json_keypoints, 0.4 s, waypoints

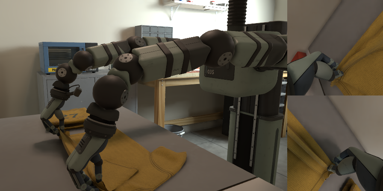R 679 -184 31, -30 0 -95, 95 0 -30, 0, tips 13 29 105, 19 42 106, 4 41 106, -10 38 102. L 678 182 28, -30 1 -95, -95 1 30, 2, tips 13 -26 105, 18 -41 105, 4 -41 106, -11 -40 102. Base. Camera 818 638 310, -49 -85 -19, -87 50 1
{"right": {"points": [714.6, -184.3, 145.1, 668.8, -184.1, 33.7, 688.3, -184.1, 27.6], "thumb": [12.9, 28.6, 105.4], "index": [18.6, 42.1, 105.5], "middle": [4.4, 41.3, 105.6], "ring": [-10.4, 37.8, 101.7]}, "left": {"points": [714.5, 181.1, 142.1, 667.9, 182.0, 30.9, 689.0, 181.9, 24.3], "thumb": [12.8, -26.2, 105.2], "index": [17.9, -41.0, 105.2], "middle": [3.6, -40.8, 105.6], "ring": [-10.9, -39.7, 102.5]}, "base": [0.0, 0.0, 0.000]}

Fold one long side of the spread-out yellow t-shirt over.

{"right": {"points": [723.2, -184.8, 134.8, 678.0, -184.3, 23.2, 697.1, -184.3, 17.2], "thumb": [16.9, 63.4, 88.2], "index": [15.4, 22.6, 96.4], "middle": [4.2, 31.3, 100.1], "ring": [-10.4, 37.6, 101.6]}, "left": {"points": [723.9, 180.7, 131.8, 678.5, 181.7, 20.3, 697.6, 181.7, 14.3], "thumb": [16.7, -60.9, 88.3], "index": [15.0, -22.6, 95.0], "middle": [4.4, -31.7, 99.8], "ring": [-10.4, -38.7, 102.5]}, "base": [-0.3, 0.5, 0.000]}
